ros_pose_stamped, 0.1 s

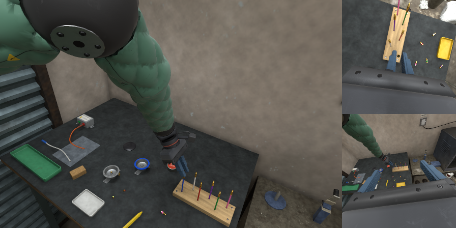R 635 -122 561, 53 78 -34, 83 -55 5, 110. L 785 340 144, 40 -29 -87, -59 -80 0, 15. Camera 648 -154 727, 12 83 -54, 99 -11 6
right_pose: {position: {x: 0.6349, y: -0.1219, z: 0.5607}, orientation: {x: -0.714, y: -0.401, z: -0.514, w: 0.255}}
right_gripper: {position: 0.1100}
left_pose: {position: {x: 0.7852, y: 0.3398, z: 0.1437}, orientation: {x: 0.918, y: -0.302, z: 0.245, w: 0.080}}
left_gripper: {position: 0.0148}

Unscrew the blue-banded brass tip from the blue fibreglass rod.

right_pose: {position: {x: 0.6357, y: -0.1219, z: 0.5602}, orientation: {x: -0.714, y: -0.401, z: -0.514, w: 0.256}}
left_pose: {position: {x: 0.7867, y: 0.3408, z: 0.1426}, orientation: {x: 0.819, y: -0.512, z: 0.219, w: 0.135}}
